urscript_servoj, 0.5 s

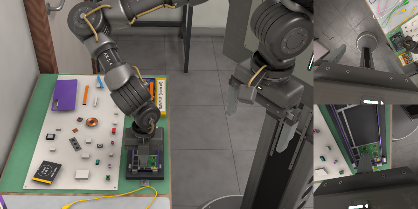R joints 71 32 -113 114 -65 -28 119, 370 -219 31, 0 0 -100, -77 64 -1, 0. L joints 129 21 -93 130 -74 34 -157, 366 122 445, 0 0 -100, 0 -100 0, 110. Torso joints 865. Base. Camera 840 398 957, -48 -57 -67, -77 63 1
servoj([1.2459, 0.5568, -1.9779, 1.9932, -1.1395, -0.4866, 2.0773]) # right
rq_move(255) # right
servoj([2.2444, 0.3667, -1.6228, 2.2612, -1.2890, 0.6015, -2.7464]) # left
rq_move(0) # left
set_torso([0.865])
set_base([0.000, 0.000, 0.0000])

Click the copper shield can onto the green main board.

servoj([1.3051, 0.6295, -1.9877, 2.0359, -1.1377, -0.4426, 1.9873]) # right
rq_move(205) # right
servoj([2.2463, 0.3657, -1.6225, 2.2572, -1.2903, 0.6044, -2.7492]) # left
set_base([0.000, 0.000, 0.0005])
